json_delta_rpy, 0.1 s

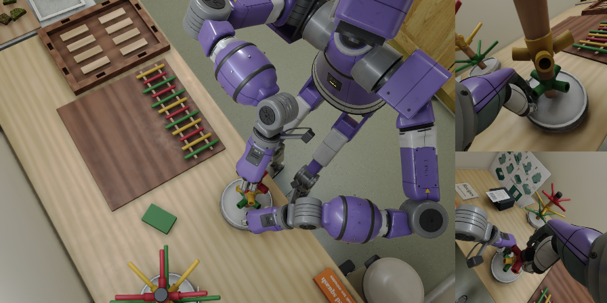R 460 65 268, -19 -1 -98, 96 22 -19, 37, tips 15 21 125, 24 73 126, 6 72 125, -10 41 65. L 475 114 42, -17 -19 -97, -85 52 4, 7, tips 15 -36 124, 24 -58 125, 6 -58 125, -10 -41 66. Base. Camera 817 237 1266, -32 -25 -92, -72 69 6

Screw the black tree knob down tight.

{"right": {"position": {"x": -0.3, "y": 0.2, "z": 0.0}, "rotation": {"roll": -0.1, "pitch": -0.3, "yaw": 12.4}, "grip": 0.39}, "left": {"grip": 0.16}}
